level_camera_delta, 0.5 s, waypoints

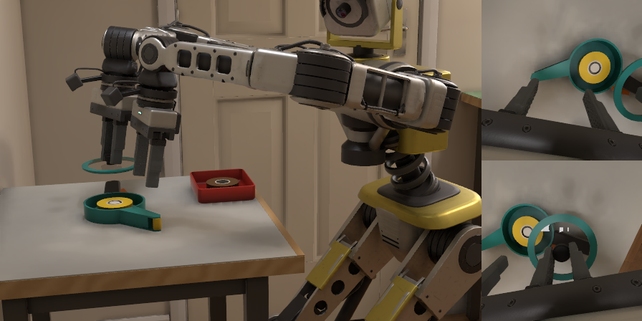R -247 355 1433, -13 99 -11, -63 0 77, 24. L -170 360 1319, -16 98 -6, -38 0 92, 71. Base. Camera 445, 0 25 97, 100 2 0

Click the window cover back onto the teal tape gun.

R515512425499500500476 L567490459500500499500 B500500500
